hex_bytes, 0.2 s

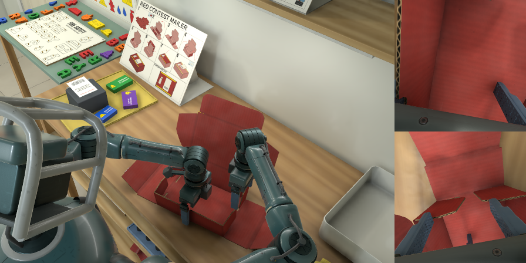R 130 904 689, -2 100 -4, -50 -5 -86, 87. L -5 981 697, -1 100 -2, 49 2 87, 109. Base. Camera 997, 0 69 72, 100 0 0

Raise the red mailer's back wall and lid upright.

7F58E084178F7FA80236D80080080080080080000B800800800
